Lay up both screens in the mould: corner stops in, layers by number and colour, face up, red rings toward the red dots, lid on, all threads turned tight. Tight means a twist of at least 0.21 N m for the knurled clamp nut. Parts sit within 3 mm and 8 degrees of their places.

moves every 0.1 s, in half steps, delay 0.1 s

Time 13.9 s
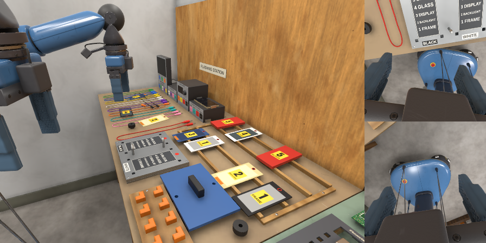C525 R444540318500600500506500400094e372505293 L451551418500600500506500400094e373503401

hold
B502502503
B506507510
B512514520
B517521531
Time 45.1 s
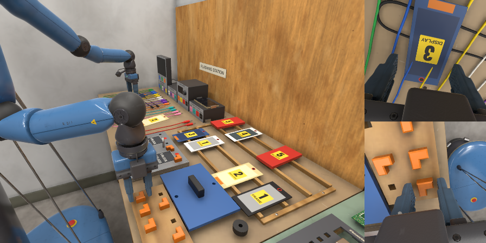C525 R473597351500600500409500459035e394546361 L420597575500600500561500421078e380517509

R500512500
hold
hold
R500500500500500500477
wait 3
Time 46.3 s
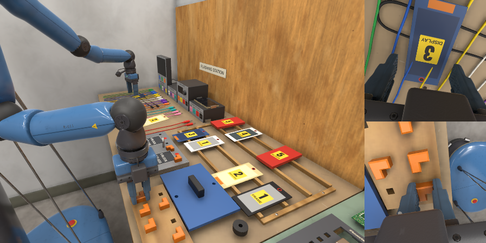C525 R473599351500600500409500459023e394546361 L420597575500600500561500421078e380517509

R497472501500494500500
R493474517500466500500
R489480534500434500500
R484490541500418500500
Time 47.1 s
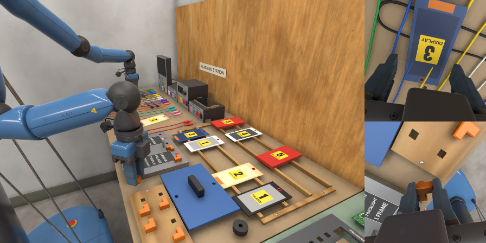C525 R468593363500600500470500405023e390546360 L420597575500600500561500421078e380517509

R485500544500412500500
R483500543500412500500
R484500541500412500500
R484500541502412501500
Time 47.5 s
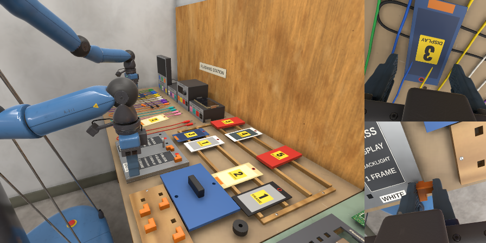C525 R465593371500600500529500404023e387545357 L420597575500600500561500421078e380517509

R483500543502412501500
R483500543500412500500
R485500544500412500500
R485500544500412500500
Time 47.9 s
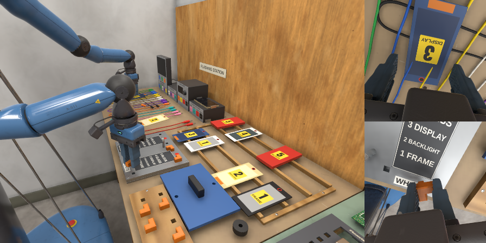C525 R462594381500600500583500444023e387545355 L420597575500600500561500421078e380517509

R483500543500412500500
R484502541502412501500
R485504539502418501500
R488508530500438500500
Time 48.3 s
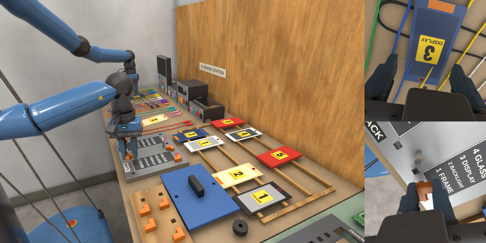C525 R458594391500600500599500516023e388545353 L420597575500600500561500421078e380517509

R493510519500460500500
R496506509502482501500
hold
R500500500500500500500
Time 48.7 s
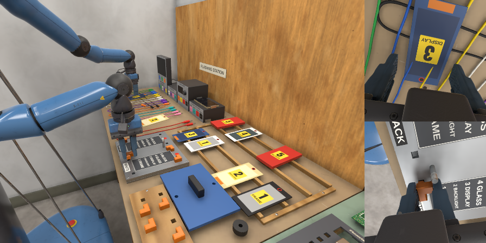C525 R456596395500600500591500541023e389545352 L420597575500600500561500421078e380517509

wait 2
R500506500
R501512498
R499514497
R498516499
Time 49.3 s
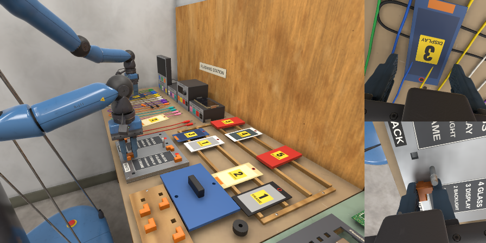C525 R457597395500600500591500541023e389545352 L420597575500600500561500421078e380517509

hold
R500510500
hold
hold
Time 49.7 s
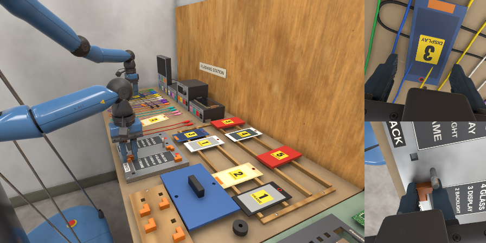C525 R457599395500600500591500541023e389545352 L420597575500600500561500421078e380517509

R500500500
hold
hold
hold
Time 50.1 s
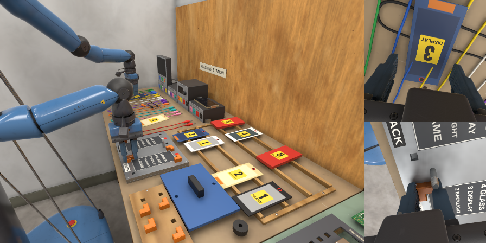C525 R457599395500600500591500541023e389545352 L420597575500600500561500421078e380517509

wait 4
R500500500500500500510
R500500500500500500509
hold
hold
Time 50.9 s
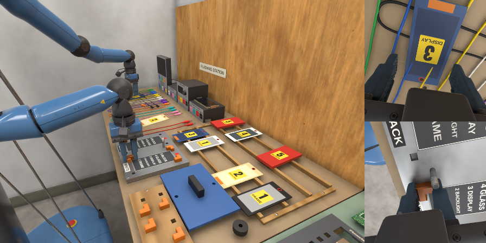C525 R457599395500600500591500541023e389545352 L420597575500600500561500421078e380517509

hold
hold
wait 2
R500488500
R502474494
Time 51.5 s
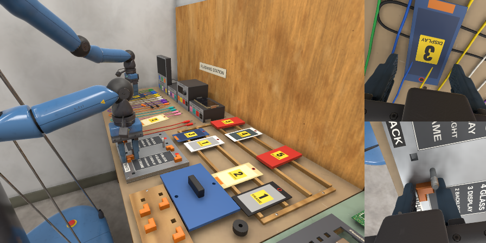C525 R457598395500600500591500541032e389545352 L420597575500600500561500421078e380517509

R512462470
R522458440500500500503
R532472414
R540490400
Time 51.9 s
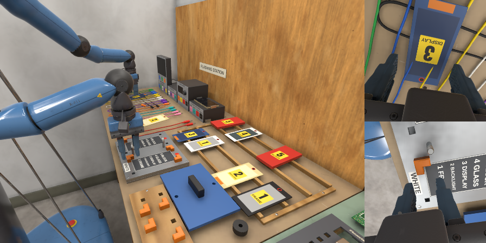C525 R460590386500600500591500541032e388545353 L420597575500600499561500421078e380517509

R544500393
R542506392
R542508392
R542508394
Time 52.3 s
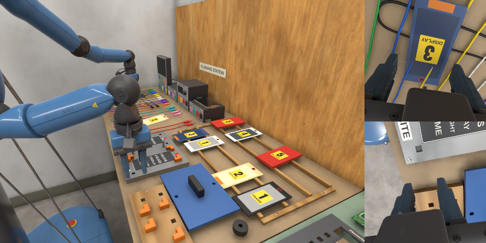C525 R469591363500600501591500541035e390546359 L420597575500600500561500421078e380517509

R537510405
R531510420
R523512442
R514512465
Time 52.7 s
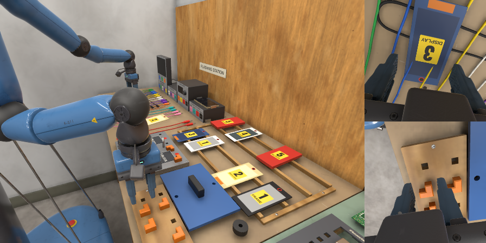C525 R477593344500600501591500540035e399546360 L420597575500600500561500421078e380517509

R507508483
R502502494
hold
hold
R498508499
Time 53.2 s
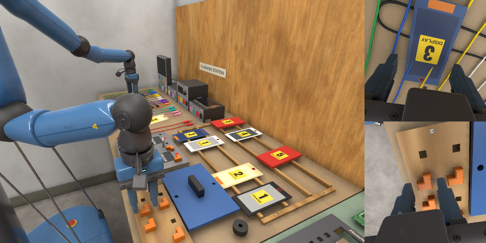C525 R478594340500600500591500541035e401546360 L420597575500600500561500421078e380517509

R498518499
R498524499
R500522500
R500512500
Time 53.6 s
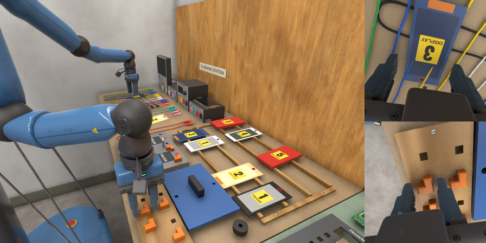C525 R478598340500600500591500541035e401546360 L420597575500600500561500421078e380517509

hold
hold
R500500500500500500477
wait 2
R500498500
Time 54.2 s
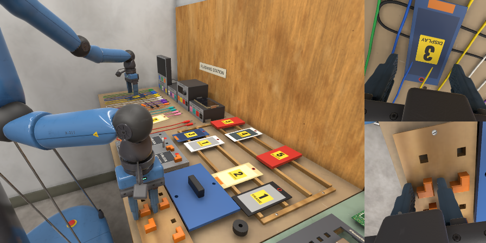C525 R478599340500600500591500541035e401546360 L420597575500600500561500421078e380517509

hold
hold
hold
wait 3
R500486500
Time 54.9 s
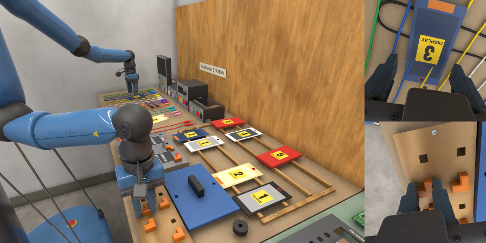C525 R478599340500600500591500541023e401546360 L420597575500600500561500421078e380517509

R499472504500504500500
R490472526500530500500
R480482550500558500500
R473490563500572500500
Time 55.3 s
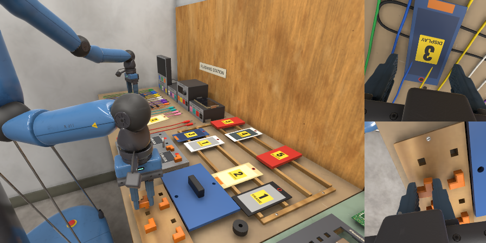C525 R476594344500600500597500525023e400546360 L420597575500600500561500421078e380517509

R473496569500580500500
R472500571502584501500
R473500569502584501500
R473500569502582501500
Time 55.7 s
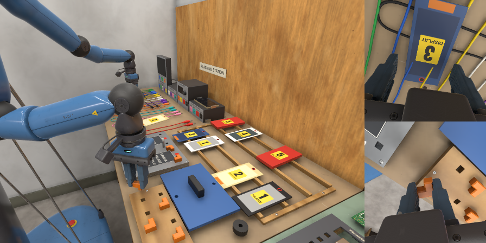C525 R470593359500600499594500465023e392546360 L420597575500600500561500421078e380517509

R473502569502582501500
R474504565503578499500
R477506558501568498500
R484508541502550501500
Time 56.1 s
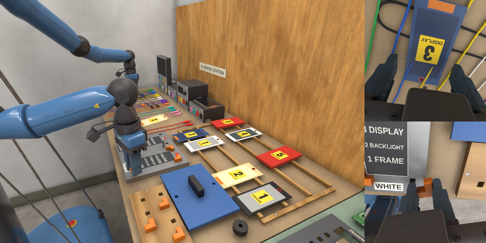C525 R465594374500600499558499419023e387545357 L420597575500600500561500421078e380517509

R492510525502530501500
R497506512502514501500
R499502504500504500500
hold
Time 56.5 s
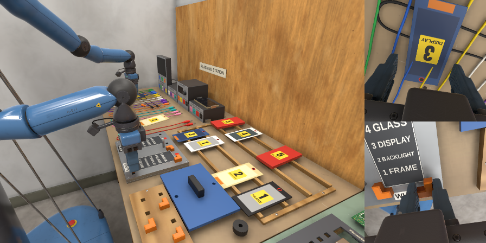C525 R463596379500600500541500409023e387545355 L420597575500600500561500421078e380517509

R500500500500500500500
hold
R501506498
R499512497
R499514497
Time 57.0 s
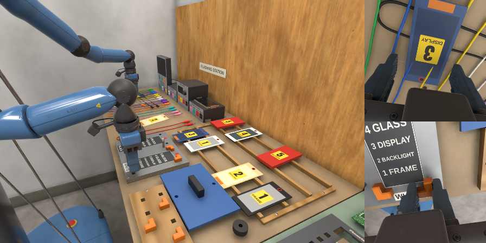C525 R463596379500600500541500409023e387545355 L420597575500600500561500421078e380517509

R500512500
R500508500
hold
hold
